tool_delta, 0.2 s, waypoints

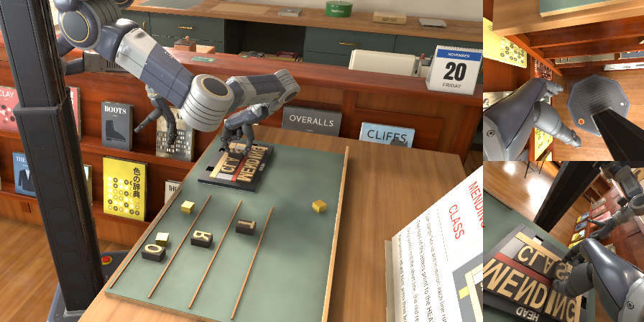R 2 589 1060, -3 100 1, -96 -3 28, 23, tips 15 20 124, 15 72 125, 6 45 63, -10 43 55, -22 41 51. L -276 655 1254, -49 82 -29, -83 -54 -15, 96, tips 15 12 123, 21 -106 124, 4 -106 125, -13 -107 122, -28 -104 102. Base. Camera 645, 1 51 86, 100 -3 0

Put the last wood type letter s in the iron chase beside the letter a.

R500500508500499499486t501511498i501489498m500500500r500500500l500500500 L500500500 B500500500
